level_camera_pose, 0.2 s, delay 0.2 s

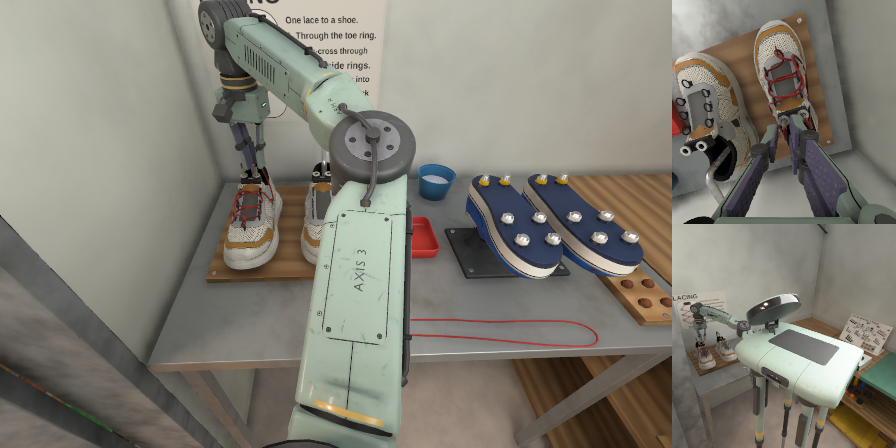R -177 323 582, 0 100 0, -96 0 28, 14. Base. Head -17 41. Camera 517, 0 66 75, 100 0 0
R456581396500600500404500528014 B500500500 E500500

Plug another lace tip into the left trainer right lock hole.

R456581396500600500404500528000
